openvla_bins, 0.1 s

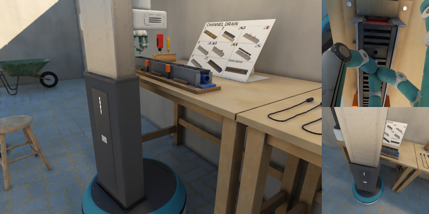R -137 -365 1378, 1 94 33, 95 9 -29, 5, tips 0 -10 132, 89 -29 145, 7 8 132, -7 9 132, -89 -29 145. Base. Camera 1100, -1 -94 -34

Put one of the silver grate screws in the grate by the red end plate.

128 129 128 128 128 128 0 128 128 128 128 128 128 128 128 128 128 128 128 128 128 128 128 128 128
